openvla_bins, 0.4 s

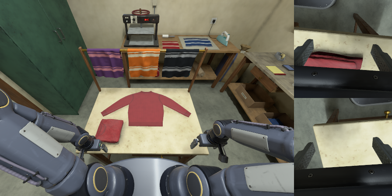R 302 260 589, 0 64 77, -100 0 0, 110. L -300 308 647, 0 64 76, -100 0 0, 110. Base. Head 0 50. Camera 1600, 0 -64 -77

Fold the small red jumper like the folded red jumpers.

129 123 133 129 122 124 255 127 119 131 129 134 132 255 128 128 128 128 128
